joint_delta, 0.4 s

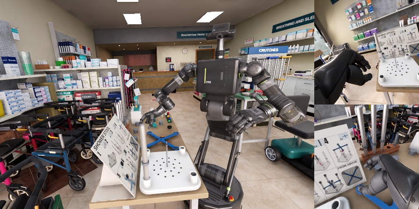R joints 32 44 -56 110 -3 -97 149, 493 -298 159, 66 6 -75, 7 -100 -1, 55, tips 15 12 125, 24 82 125, 7 82 125, -10 40 66, -22 39 60. L joints 8 40 1 114 72 -54 -6, 467 225 270, 26 -50 -82, -83 32 -46, 11, tips 15 -34 125, 21 -60 125, 4 -60 125, -12 -61 122, -28 -63 110. Torso joints 362. Base. Camera 1100 361 552, -72 -64 -26, -66 75 -4

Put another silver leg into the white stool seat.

R448599575555583429538499t500500500m500499500r500500500l500499500 L499499500499500501498501t500501500i500500500m500500500r500499500l500500500 T501 B500500500
